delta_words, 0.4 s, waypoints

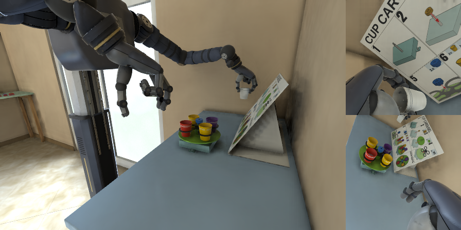R -68 92 355, 0 100 0, 85 0 53, 70, tips 15 4 124, 24 89 125, 6 89 125, -10 40 66, -21 39 60. L 381 158 885, 6 96 27, -94 -4 33, 40, tips 15 -19 124, 24 -74 125, 6 -74 125, -10 -43 56, -22 -42 51. Base. Camera 336, -1 30 95, 100 4 0

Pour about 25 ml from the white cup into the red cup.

R right 0 open 1t500500500i500500500m500500500r500500500l500500500 L right 66 down 6 away 47 tipaway 3 ccw 8 tipright 3 close 14t500488498i500506499m501506499r500500500l500500500 B500500500
